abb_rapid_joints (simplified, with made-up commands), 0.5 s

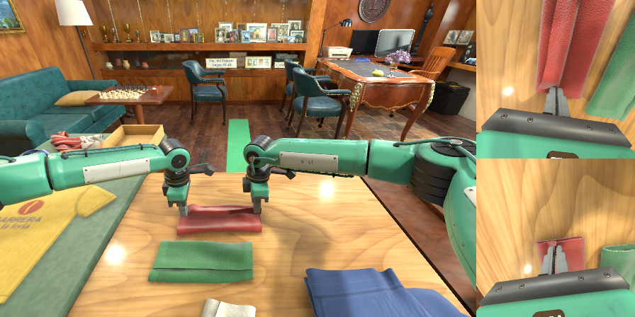R joints 96 19 -105 81 -83 78 147, 653 -59 821, -1 0 -100, -100 -5 1, 5. L joints 94 34 -102 90 93 -80 -31, 640 170 819, 0 0 -100, -100 -6 0, 3. Torso joints 513. Base. Head 0 32. Camera 146 1 1326, 85 0 -53, 0 -100 0
T_ROB_R: MoveAbsJ [95.7,19.4,-104.8,81.2,-82.5,78.3,147.2], v10, fine, tool0;
T_ROB_R: g_MoveTo 4.6;
T_ROB_L: MoveAbsJ [93.7,34.3,-101.7,90.3,92.6,-80.1,-31.2], v10, fine, tool0;
T_ROB_L: g_MoveTo 2.8;
Set_torso [513.3];
Set_base [0.0,0.0,0.0];
Set_head [-0.1,31.9];

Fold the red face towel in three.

T_ROB_R: MoveAbsJ [95.0,17.9,-104.0,77.4,-78.9,81.4,144.9], v40, fine, tool0;
T_ROB_R: g_MoveTo 30.6;
T_ROB_L: MoveAbsJ [93.2,32.5,-100.9,86.7,96.3,-83.2,-34.2], v30, fine, tool0;
T_ROB_L: g_MoveTo 29.8;
Set_base [-0.2,0.0,0.0];
